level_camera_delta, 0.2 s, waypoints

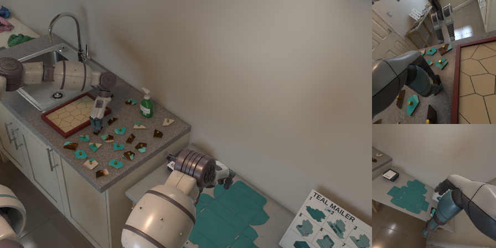R 159 931 728, 0 100 0, 71 0 70, 119, tips 21 -14 152, 30 130 154, 6 130 155. L -323 1346 1433, 0 100 0, 13 0 99, 6, tips 22 -39 153, 23 -77 155, 8 -55 93. Base. Camera 2286, 6 66 74, 100 -10 0

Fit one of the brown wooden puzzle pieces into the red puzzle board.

R500500500t500500500 L500501499501501501497t500497500i501504500 B500500500
